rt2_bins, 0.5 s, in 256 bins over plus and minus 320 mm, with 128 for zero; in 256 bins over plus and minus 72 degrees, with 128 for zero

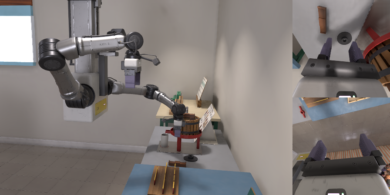R 381 -441 615, 0 0 -100, 0 -100 0, 94. L 555 239 192, 0 1 -100, 2 100 1, 49. Base. Camera 604 -1496 749, -15 97 -18, 99 16 2

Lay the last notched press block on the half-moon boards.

0 128 128 128 128 128 128 0 126 98 89 128 128 126 121 128 128 128
